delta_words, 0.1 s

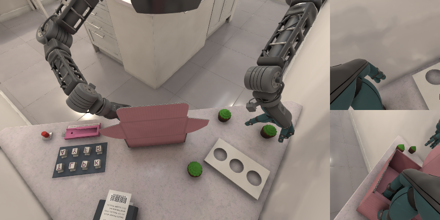R -161 601 343, 0 100 0, 99 0 12, 5, tips 15 37 124, 23 56 125, 7 56 125, -10 43 56. L 357 522 259, 0 100 0, -87 0 49, 96, tips 15 12 123, 24 -104 125, 7 -106 125, -10 -40 66. Base. Camera 666, 0 83 55, 100 0 0

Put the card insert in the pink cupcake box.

R right 0 open 4t500497500i501503500m500503500r500499501 L right 0t500499500i500499500m500500500r500500501
